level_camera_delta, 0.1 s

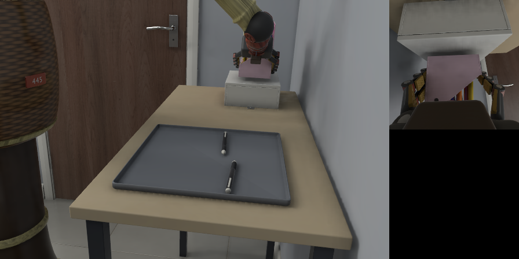R 213 221 1272, 14 52 84, -99 -1 17, 106. Base. Camera 347, 1 34 94, 100 -2 0

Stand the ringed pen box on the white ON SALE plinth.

R501503501500500500492 B500500500
